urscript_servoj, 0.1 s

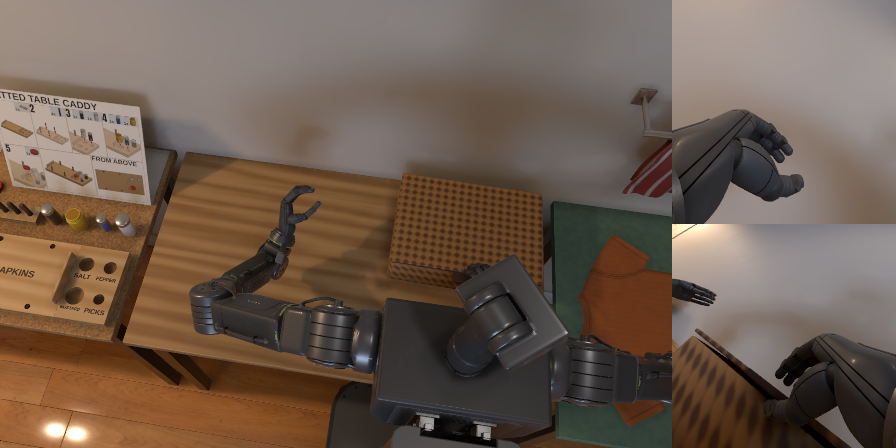R joints 18 57 -84 115 -102 -47 137, 365 -86 128, 65 54 -53, 43 31 85, 26, tips 13 20 105, 18 58 106, 4 58 106, -10 59 102, -23 60 92. L joints 19 62 -66 81 63 76 76, 475 322 229, 47 -82 33, -67 -58 -47, 23, tips 13 -21 105, 18 -57 105, 3 -57 106, -11 -57 102, -23 -59 92. Torso joints 801. Base. Camera -187 175 1420, 45 6 -89, 15 -99 1
servoj([0.3152, 0.9941, -1.4655, 2.0087, -1.7819, -0.8229, 2.3996]) # right
rq_move(174) # right
set_thumb([0.013, 0.020, 0.105]) # right
set_index([0.018, 0.058, 0.106]) # right
set_middle([0.004, 0.058, 0.106]) # right
set_ring([-0.010, 0.059, 0.102]) # right
set_little([-0.023, 0.060, 0.092]) # right
servoj([0.3360, 1.0753, -1.1461, 1.4161, 1.1063, 1.3324, 1.3307]) # left
rq_move(182) # left
set_thumb([0.013, -0.021, 0.105]) # left
set_index([0.018, -0.057, 0.105]) # left
set_middle([0.003, -0.057, 0.106]) # left
set_ring([-0.011, -0.057, 0.102]) # left
set_little([-0.023, -0.059, 0.092]) # left
set_torso([0.801])
set_base([0.000, 0.000, 0.0000])

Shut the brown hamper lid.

servoj([0.3086, 0.9661, -1.4774, 1.9510, -1.8243, -0.8444, 2.4154]) # right
rq_move(179) # right
set_thumb([0.012, 0.022, 0.105]) # right
set_middle([0.004, 0.058, 0.105]) # right
set_ring([-0.010, 0.060, 0.102]) # right
set_little([-0.023, 0.061, 0.092]) # right
rq_move(183) # left
set_ring([-0.011, -0.058, 0.102]) # left
